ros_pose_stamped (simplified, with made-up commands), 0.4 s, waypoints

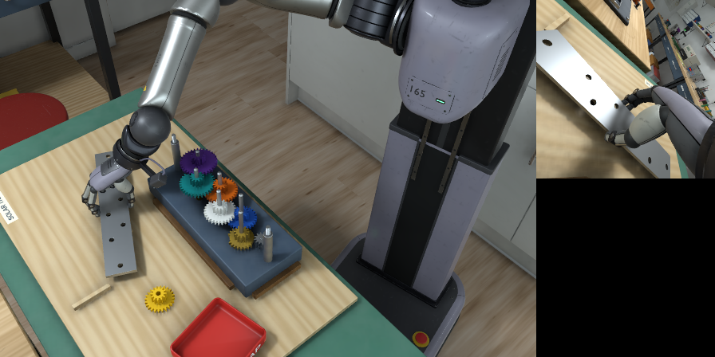R 553 -411 897, 0 0 -100, 78 -62 0, 48, tips 12 10 105, 20 70 105, 6 70 105, -8 36 46. Base. Camera 928 239 1730, -54 -40 -74, -60 80 1
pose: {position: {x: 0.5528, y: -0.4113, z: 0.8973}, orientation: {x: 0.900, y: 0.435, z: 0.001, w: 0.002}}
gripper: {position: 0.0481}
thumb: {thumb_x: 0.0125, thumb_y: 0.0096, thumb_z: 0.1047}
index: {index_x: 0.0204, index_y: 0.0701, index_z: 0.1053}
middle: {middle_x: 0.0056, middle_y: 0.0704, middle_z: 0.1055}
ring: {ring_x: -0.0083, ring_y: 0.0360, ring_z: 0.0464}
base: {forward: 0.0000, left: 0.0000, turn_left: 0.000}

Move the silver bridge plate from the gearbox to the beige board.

pose: {position: {x: 0.5525, y: -0.4111, z: 0.8972}, orientation: {x: 0.901, y: 0.433, z: -0.001, w: 0.000}}
gripper: {position: 0.0535}
thumb: {thumb_x: 0.0126, thumb_y: 0.0060, thumb_z: 0.1048}
index: {index_x: 0.0204, index_y: 0.0733, index_z: 0.1054}
middle: {middle_x: 0.0053, middle_y: 0.0736, middle_z: 0.1057}
ring: {ring_x: -0.0082, ring_y: 0.0356, ring_z: 0.0467}
base: {forward: -0.0001, left: 0.0000, turn_left: 0.000}
